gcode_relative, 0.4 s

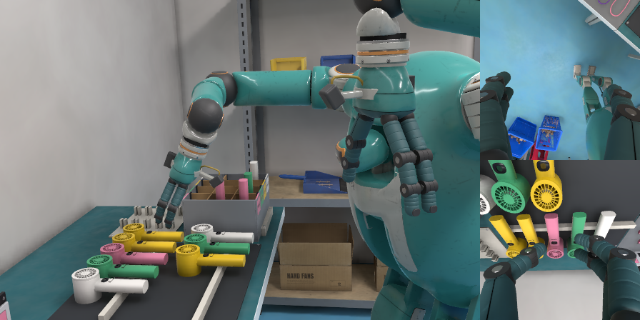R 533 -162 144, 35 -22 -91, 49 87 -2, 38, tips 0 -28 146, 12 28 147, -12 27 147. L 360 357 316, 0 0 -100, 0 -100 0, 126, tips 0 75 145, 12 -74 147, -12 -74 147. Base. Camera 720 868 497, -32 -92 -23, -94 34 -5

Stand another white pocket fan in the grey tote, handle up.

T1 G91 G1 X44.1 Y51.0 Z-24.8 A-8.7 B-13.4 C1.3 S38.5
